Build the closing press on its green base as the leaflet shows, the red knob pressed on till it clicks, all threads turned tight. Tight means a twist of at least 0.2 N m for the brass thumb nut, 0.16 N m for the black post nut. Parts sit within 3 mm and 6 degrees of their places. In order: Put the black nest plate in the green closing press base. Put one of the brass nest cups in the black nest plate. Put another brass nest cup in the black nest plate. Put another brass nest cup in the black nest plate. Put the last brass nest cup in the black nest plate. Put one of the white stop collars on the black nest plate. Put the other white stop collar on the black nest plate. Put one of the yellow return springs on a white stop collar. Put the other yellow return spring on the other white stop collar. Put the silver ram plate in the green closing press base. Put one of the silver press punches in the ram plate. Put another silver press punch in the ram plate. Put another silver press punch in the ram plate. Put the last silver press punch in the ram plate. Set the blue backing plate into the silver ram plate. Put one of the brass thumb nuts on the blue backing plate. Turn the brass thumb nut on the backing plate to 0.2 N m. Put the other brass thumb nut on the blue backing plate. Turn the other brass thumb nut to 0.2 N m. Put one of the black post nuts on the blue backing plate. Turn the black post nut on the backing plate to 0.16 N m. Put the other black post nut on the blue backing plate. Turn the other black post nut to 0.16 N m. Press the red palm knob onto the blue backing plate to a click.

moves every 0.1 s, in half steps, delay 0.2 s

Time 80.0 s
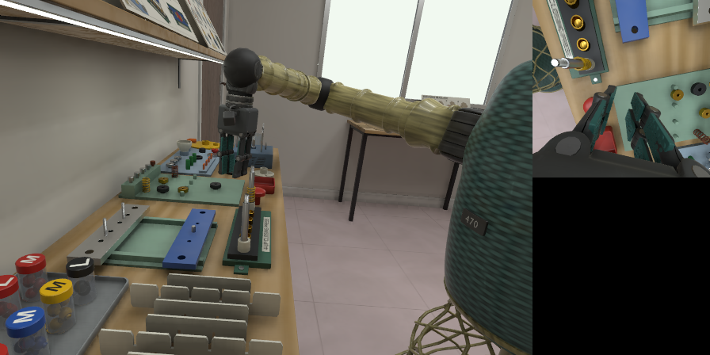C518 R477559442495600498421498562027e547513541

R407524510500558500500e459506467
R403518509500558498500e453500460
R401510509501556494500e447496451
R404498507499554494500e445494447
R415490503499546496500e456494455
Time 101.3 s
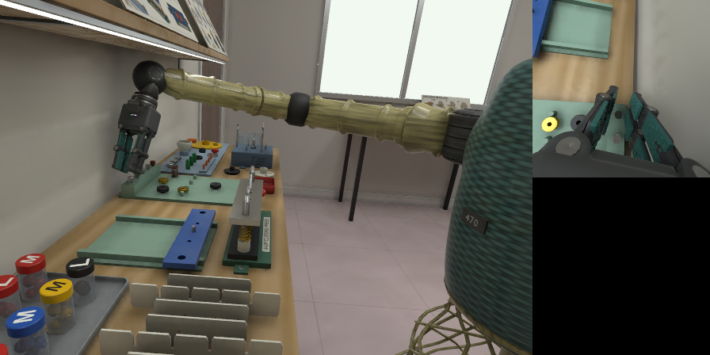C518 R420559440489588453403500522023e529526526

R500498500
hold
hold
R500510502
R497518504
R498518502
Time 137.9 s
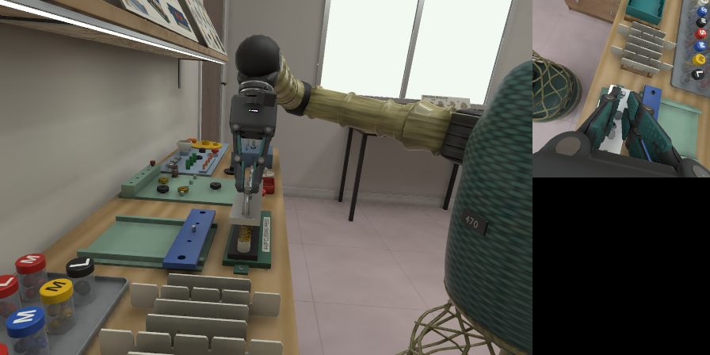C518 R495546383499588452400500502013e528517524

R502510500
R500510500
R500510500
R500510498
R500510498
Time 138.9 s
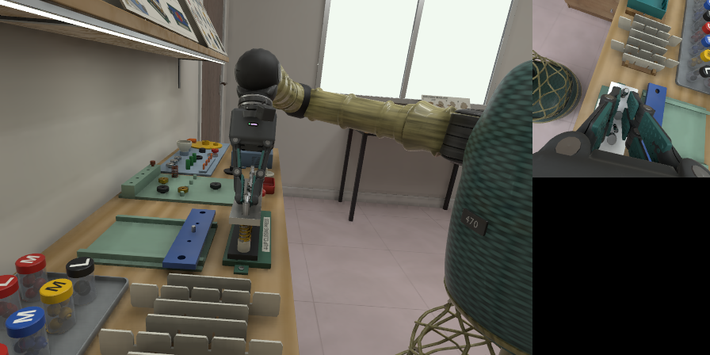C518 R495551383499588452400500502013e528519525

R500498500500500500509
hold
R500500498
hold
R500490500e498502498
R498476500e497498495
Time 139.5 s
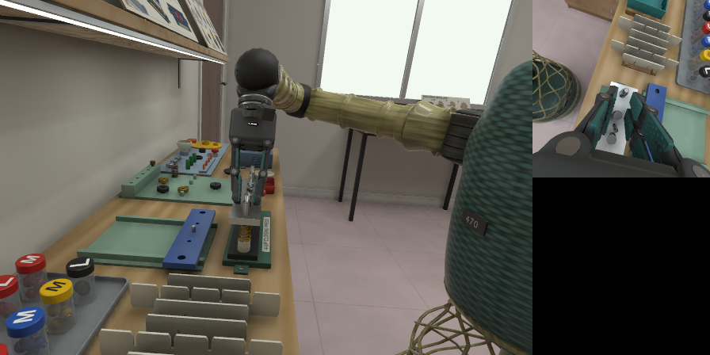C518 R495551383499588452400500502023e528519525

R486464498506500499500
R470460497517498497537
R449476500525498496500
R434502508533498495500e457468439
R429536515539498498500e457476437
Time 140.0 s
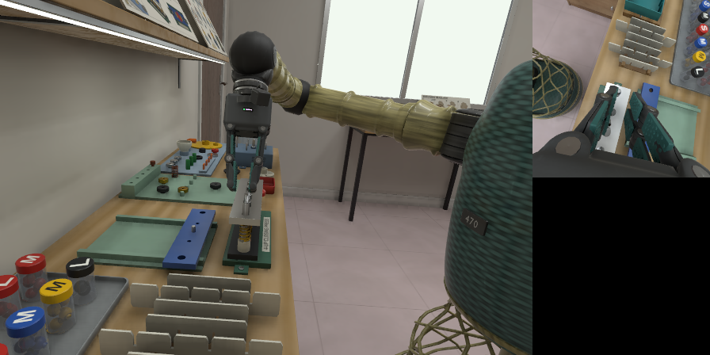C518 R488543383501592462400502501044e523512518

R431562516540500502500e461484439
R447574516536500504500e467494448
R463576515530500505500e476504462
R478566511519500505500e484512475
R489554506512498504500e490514486
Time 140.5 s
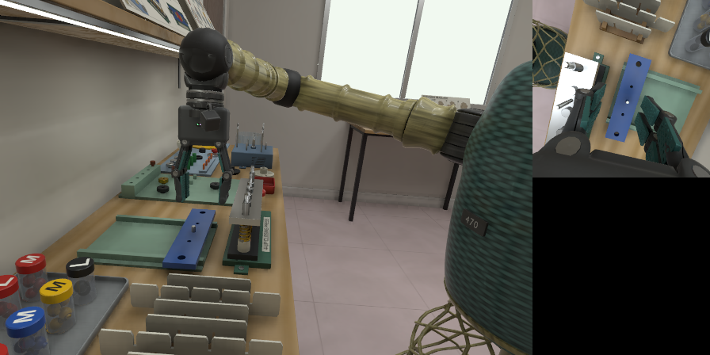C518 R472559388501600494400502501060e514509504

R495534503508500501500e493508491
R498518502
hold
R500502500
hold
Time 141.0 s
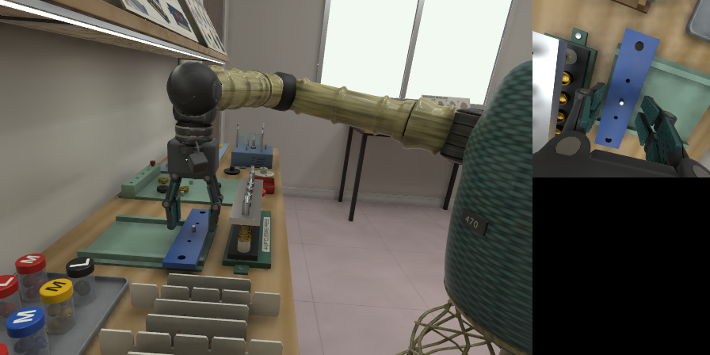C518 R470567389500600500400500501060e512512501

hold
hold
R500502500
R500506498
R500510498
R500510498
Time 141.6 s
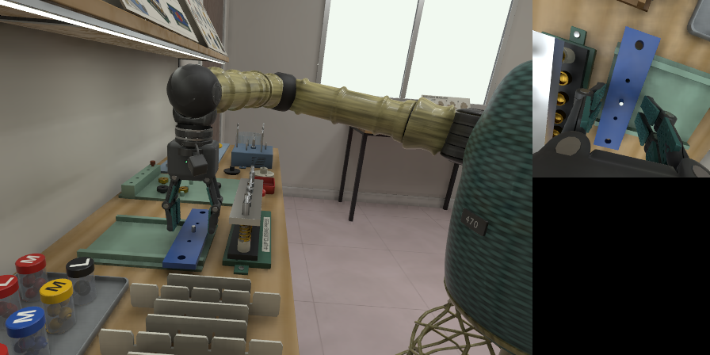C518 R470568389500600500400500501060e512512501

R500510500
R500510500
R500512500
R500510500
R500508500
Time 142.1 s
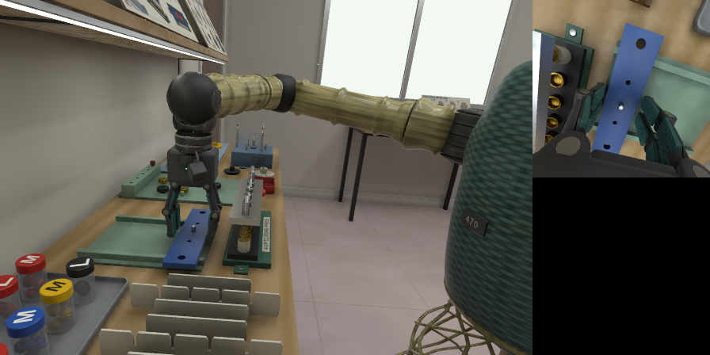C518 R470571388500600500400500501060e512513501

hold
hold
hold
R502500498500500500482
hold
R500500500
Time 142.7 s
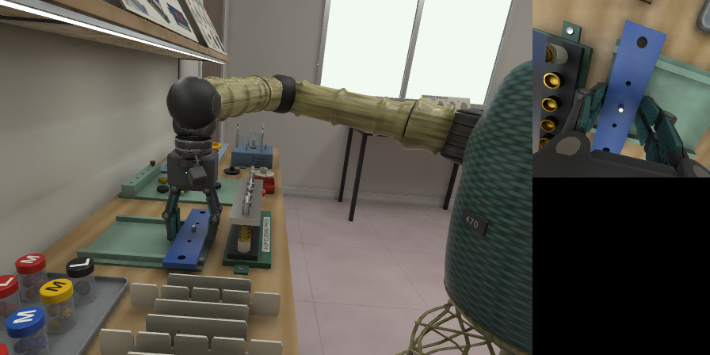C518 R470572388500600500400500501059e512513501

hold
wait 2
R500490500e500502500
R500476500e502496502
R503456507e505482505
R508438515e510474512
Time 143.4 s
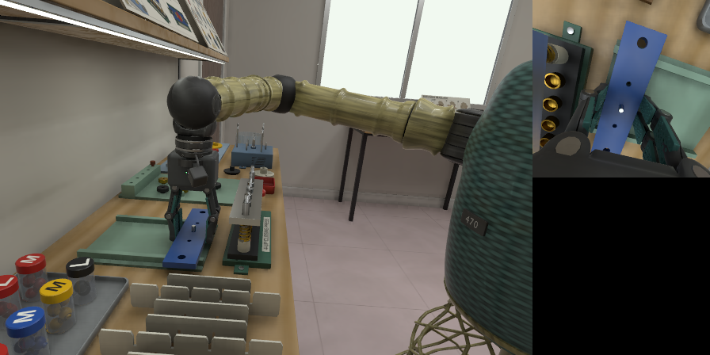C518 R470571389500600500400500501051e512513501

R517424533e522466528
R525416548e532464541
R536420554e539464549
R542432553502502500500e539472549
R540448543
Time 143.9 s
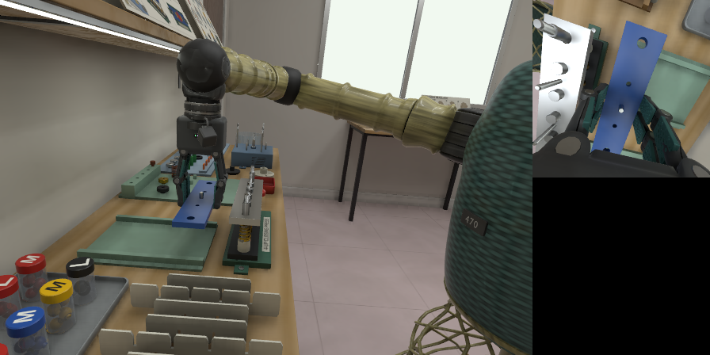C518 R475553397500600499400500501051e519505511

R530466531
R517480519
R511490510
hold
hold
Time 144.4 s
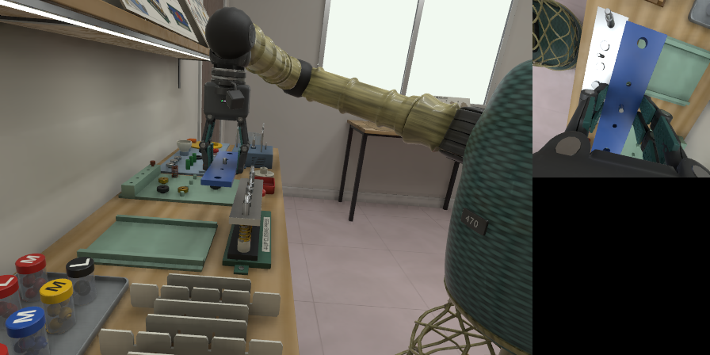C518 R483543407500600500400500501051e525501518

hold
hold
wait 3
R509498493
R520498487
R534498479e495500493
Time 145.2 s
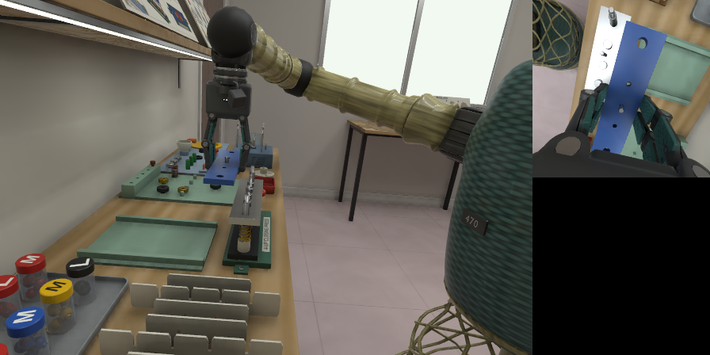C518 R484543406500600500400500501051e525501518

R545498472e493500491
R545500472
R538500478
R523502485
R509504493
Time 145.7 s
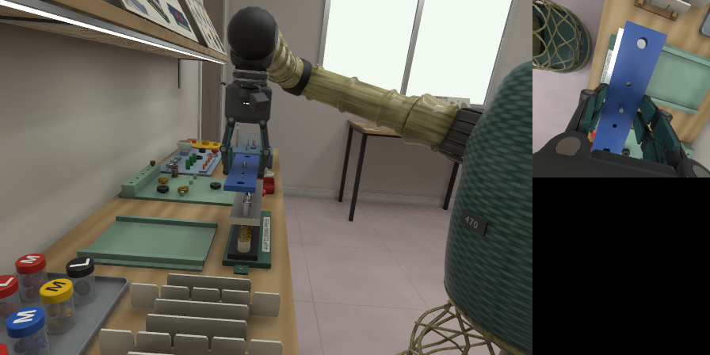C518 R494543400499600501400499501051e524500515

hold
hold
hold
R500500500500502500500
R500506500
R500508500
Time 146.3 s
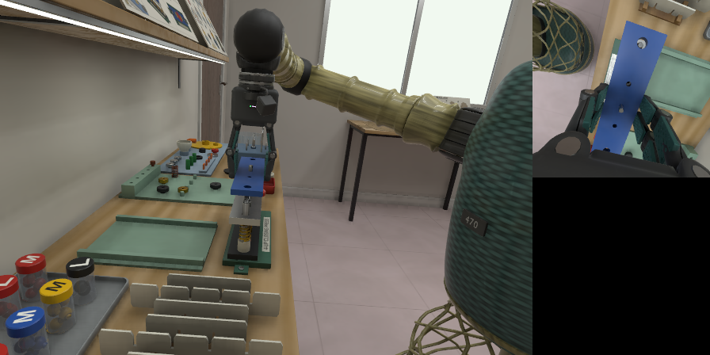C518 R495544399500600500400500502051e524500515

R500508500
R500510498
R500510498
R500508500e498512502
R502508500
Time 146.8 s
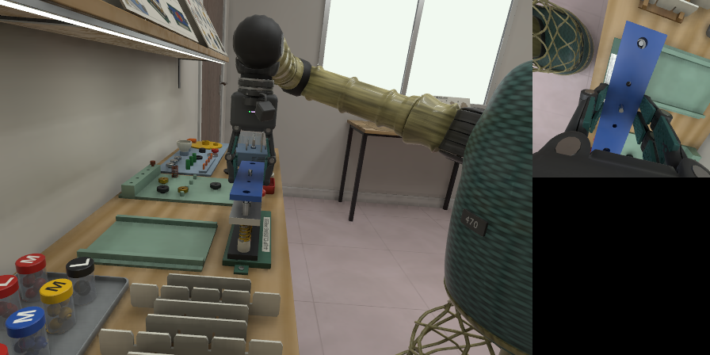C518 R495547399500600500400500502051e524501515

R502508500
R500504500
hold
hold
R500504500
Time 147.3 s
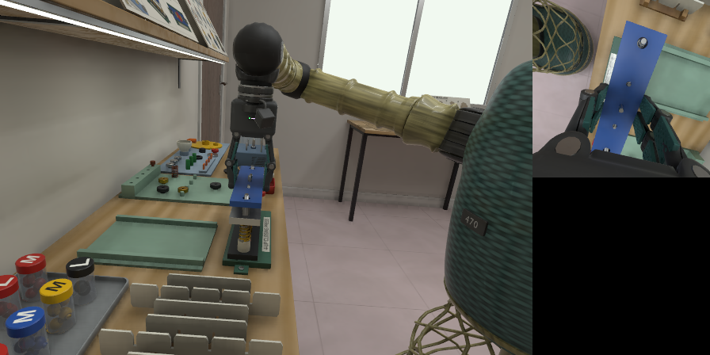C518 R495549399500600500400500502051e523503515

R500508498
R500508498
R500504500
R500502500
R500500500500500500510
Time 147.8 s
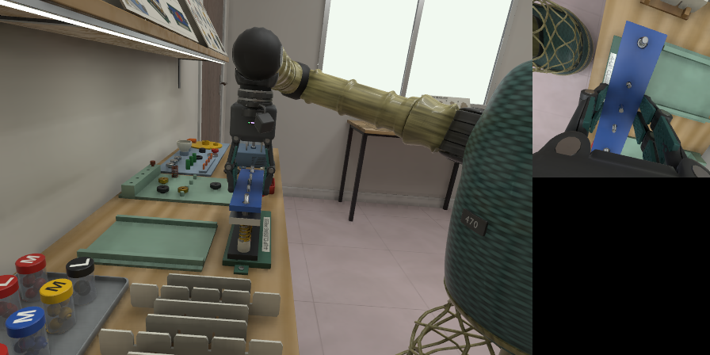C518 R495551399500600500400500502051e523503516

R500500500500500500508
hold
hold
R500498498
R500486498
